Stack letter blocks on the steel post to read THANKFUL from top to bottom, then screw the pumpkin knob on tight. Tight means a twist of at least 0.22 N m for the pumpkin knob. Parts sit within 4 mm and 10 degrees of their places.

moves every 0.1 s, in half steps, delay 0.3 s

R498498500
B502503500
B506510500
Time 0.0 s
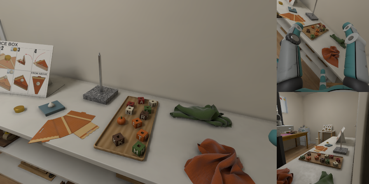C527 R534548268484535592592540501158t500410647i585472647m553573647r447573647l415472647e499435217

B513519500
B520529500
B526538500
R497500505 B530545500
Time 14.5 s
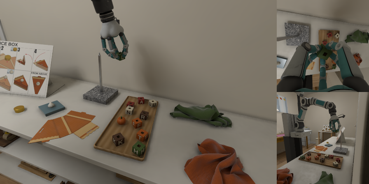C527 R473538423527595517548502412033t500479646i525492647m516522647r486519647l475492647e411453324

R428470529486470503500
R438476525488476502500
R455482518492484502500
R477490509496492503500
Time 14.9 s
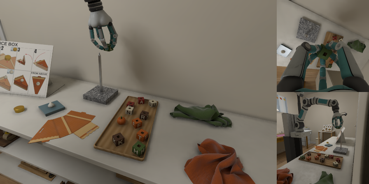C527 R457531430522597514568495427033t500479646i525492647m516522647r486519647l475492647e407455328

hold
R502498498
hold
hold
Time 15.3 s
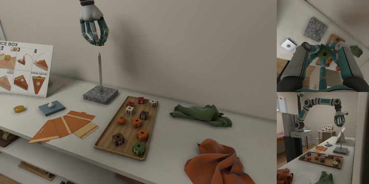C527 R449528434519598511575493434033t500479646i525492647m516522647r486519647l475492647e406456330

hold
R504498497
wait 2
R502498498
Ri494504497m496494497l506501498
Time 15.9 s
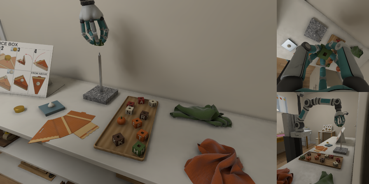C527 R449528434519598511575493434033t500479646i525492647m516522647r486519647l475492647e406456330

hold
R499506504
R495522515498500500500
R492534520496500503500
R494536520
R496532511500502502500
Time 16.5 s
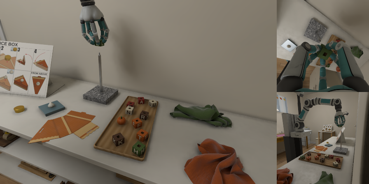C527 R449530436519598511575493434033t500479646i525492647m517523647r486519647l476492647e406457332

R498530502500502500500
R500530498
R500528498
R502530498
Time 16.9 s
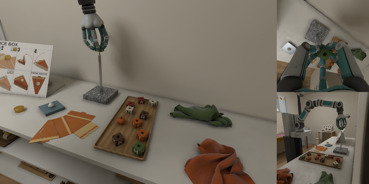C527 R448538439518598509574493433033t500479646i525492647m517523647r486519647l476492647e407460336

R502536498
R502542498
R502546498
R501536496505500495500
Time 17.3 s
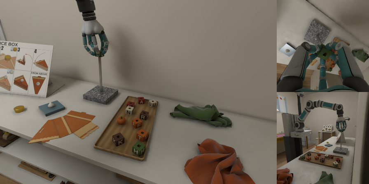C527 R447545439518598509574493434033t500479646i525492647m517523647r486519647l476492647e407462338

R499518496511500483500
R499502494517500474500
R499502494519500472500
R499502496519500472500
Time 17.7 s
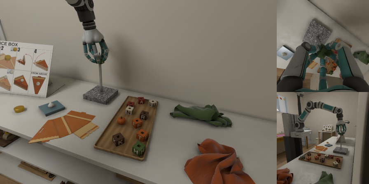C527 R447553439523597512574491433033t500479646i525492647m517523647r486519647l475492647e406461337

R499502496517500474500
R500500498513500483500m496493497r503499499
R504502499504500497500
R504516499497500505500
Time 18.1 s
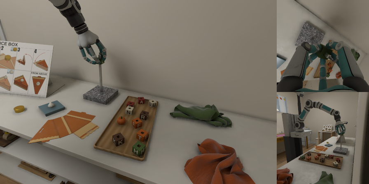C527 R447553438542588524572485432033t500479646i527492648m517523647r487519646l475493646e401456332

R504544499
R504572499
R502580500l506498499
R502578498502500500500
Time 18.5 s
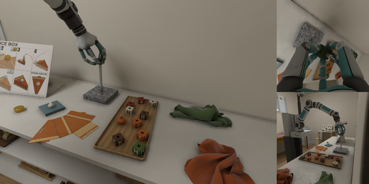C527 R447557438541588524572485432033t500479646i527492648m517523647r487519646l476494646e401457334

R502578498
R502580498
R502580498
R502574498
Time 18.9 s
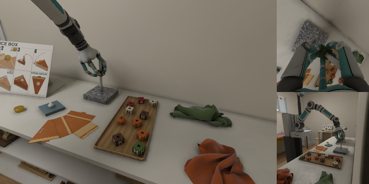C527 R447575439542588524572485432033t500478646i527492648m516523647r486519647l475493647e403463340

R502562498
R502548498
R500534498
R500520498t500501500i496502499m498496499r501500500l503499499
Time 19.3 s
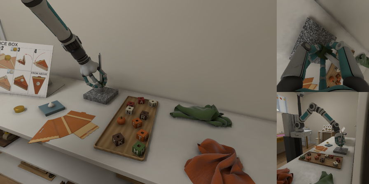C527 R447591439542588524572485432033t500478646i527492648m516523647r486519646l476493647e404470347

Rt500499500i499500500m499500500r500500501l501500500
Ri501500500m500501500r500501500l499500500
Rm500501500r499501500
Rt500499500i500500499m501500499l499499500
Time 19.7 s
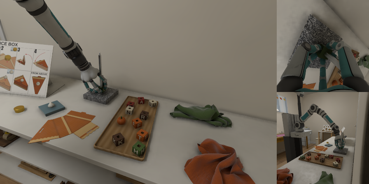C527 R447596439542588524572485432034t500478647i528492648m517523648r486519647l475493647e405473349

Rt500498500i501500499m501501499r499502500l498499500
Rt500494500i504499499m503504499r497504500l495497500
Rt500493500i505498499r497505500l494496500
Ri503499499m502502500l494496500
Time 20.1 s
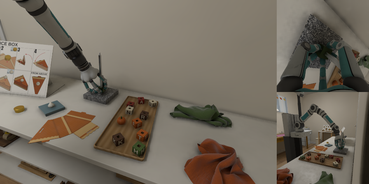C527 R447596439542588524572485432037t500476647i529491648m518525647r485520647l474494647e405473349

R502498498t500497500i499500500m500499500l494496500
Ri497500500m499498500r499501500
R502482498t500496500i500499500m501501500r497503500l492496501
R502454498m501501500l492496501
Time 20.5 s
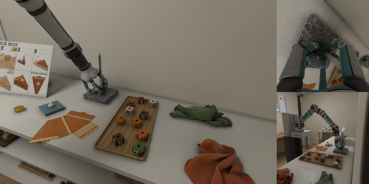C527 R447596439542588524572485432047t500470647i533490647m520528647r482525647l470491646e405472349

R502424498l497499501
R502402498i501500500l502502500
R500392498
R500388498l503502500
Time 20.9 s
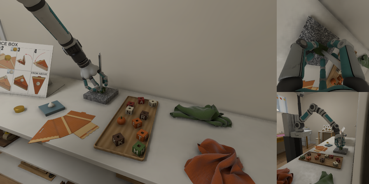C527 R447587439542587525572485432052t500466647i532489647m520528647r480527647l463487647e404468345

R502388498
R502386498
R502388498
R502388498
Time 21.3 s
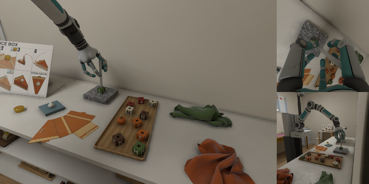C527 R447564438542587525572485432053t500466647i533489647m520528647r479528647l467489647e402459336

R504388499
R509390496
R535414491501504504500
R572454483503510505500
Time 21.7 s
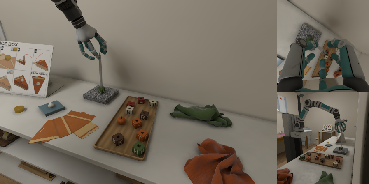C527 R447540438542588525572485432053t500466647i533489647m520528647r479528647l467489647e400453328

R598498480505514505500
R604528479507514505500
R599542477509512504500
R598548478509512504500
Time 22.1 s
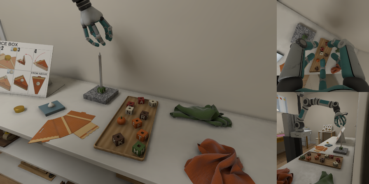C527 R460529435540588524568489427053t500466647i533489647m520528647r479528647l467489647e404452326

R594554479507512505500
R590560479505510505500
R586566480503510505500
R582570481499510506500
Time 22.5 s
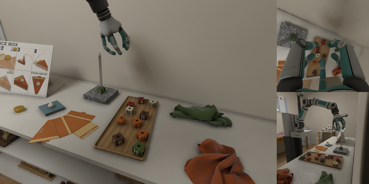C527 R481539431539588525561496421053t500466647i533489647m520528647r479528647l467489647e413456327

R576576484495510507500
R572580485493510507500
R569582486493510506500
R567584486491510506500
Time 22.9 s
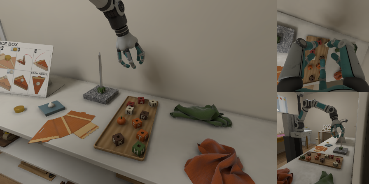C527 R499555427536591522555498417053t500466647i533489647m520528647r479528647l467489647e423464333

R563586487489508508500
R559586488487508509500
R549574488489508506500
R537558490491506504500
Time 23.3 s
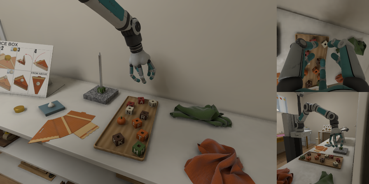C527 R513574424532594513549495413053t500466647i533489647m520528647r479528647l467489647e435479340

R523534493
hold
R500498498500500500500
hold
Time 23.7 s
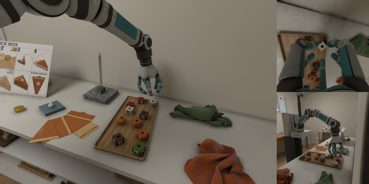C527 R522587422528596505546491412053t500466647i533489647m520528647r479528647l467489647e442493345

hold
R505512493
R511528485
R509538486
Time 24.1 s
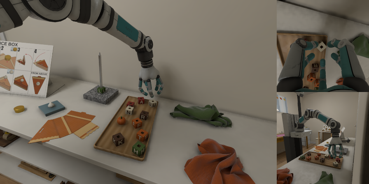C527 R522587422528596505546491412053t500466647i533489647m520528647r479528647l467489647e442494345

R502538491
R499536496
R500532498
R498528498
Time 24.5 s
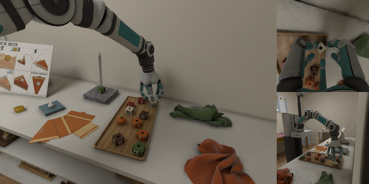C527 R524595420528596505546491412053t500466647i533489647m520528647r479528647l467489647e444497345

R498524498t500502500i498501500m499499500r502498500l502501500
R498512498t500505500i495502500m497496500r504496500l505502500
R500504498t500505500
Rt500505500i495501500m497496500r503495500l505501500
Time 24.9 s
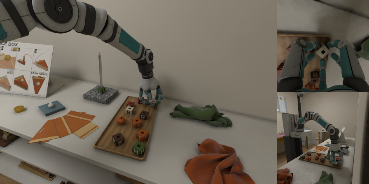C527 R524602420528596505546491412052t500466647i532490647m520528647r480527647l467490647e445501346

Rt500505500i495501500m497496500r503495500l505501500
Rt500505500i495501500m497496500r503495500l505501500
Rt500505500i495502500m497496500r504495500l505502500
Rt500500499i499500500m499499500r501499500l505502500
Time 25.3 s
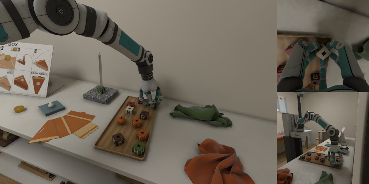C527 R524603420528596505546491412040t500472647i527491647m517523647r484522647l473491647e445501346

Rt500502499i497501499m499498499r502497499l502501499
Rt500506498i493502497m496494497r504493496l506502497
Rt500509496i488504494m493490494r507489494l510503494
Rt500508497i490503495m494492496r506491495l509502496
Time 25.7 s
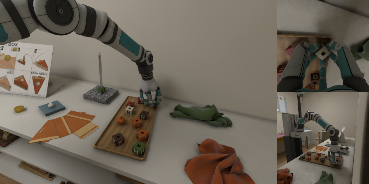C527 R524602420528596505546491412037t500473647i525492648m516522647r485521648l476492648e445501346

Rm496493497
Rr504491496
Ri490503496m498492497
hold
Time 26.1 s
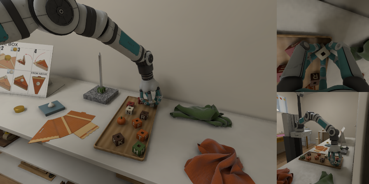C527 R524603420528596505546491412033t500475647i524492647m513521646r487520647l477493646e445501346

Rt500508497l509502496
R498498498m498491497r504490496
R496498499t500509496i489503495
Rr504490495l510503495
Rm497491496
Ri488503495r504489495
Rm497490496
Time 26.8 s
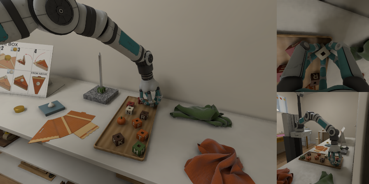C527 R524603420528596505546491412033t500475647i524492647m514520646r487520647l477493646e445501346

R498482498t500508496i490503495m499492497r502491496l509502496
R498456498t500507497i491503496m500493498r501492497l507502497
R496432499i492503496m500494498r501493497l507501497
R492420500t500506498i492502497m501495499r500493498l506501498
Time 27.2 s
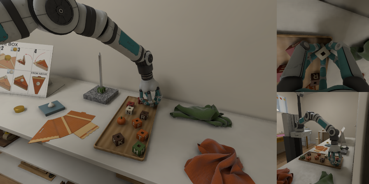C527 R524602420528596505546491412033t500474647i524492647m514520646r487519647l477493646e445500346

R480414502504494499500i493502497r500494498
R460412506507488496500m501496499l505501498
R444412507509484494500
R437414509511482494500i494502498
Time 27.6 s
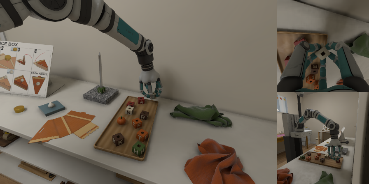C527 R522586420528596507547492412034t500474647i524492647m514520646r486519647l477492647e442490343

R435416509509480496500r500495499
R435416509507480496500m501496499
R435418509505478497500r500495498
R431420512505478497500
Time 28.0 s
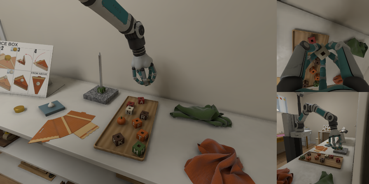C527 R509568423531593518558496419034t500474647i524492647m514520646r486520647l477492647e432472336

R429422513502476498500l505500498
R427426511498474498500
R423430512494472501500i494501497
R419436515490472502500m501497499
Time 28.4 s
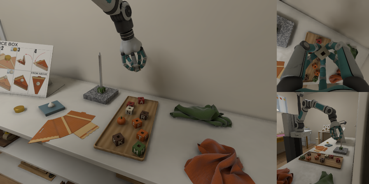C527 R494551426530592526571496430034t500474647i524492647m514520646r486520647l477492647e422461329

R415444515491472504500
R411450516489472504500
R409454517489474504500
R409462517489476504500
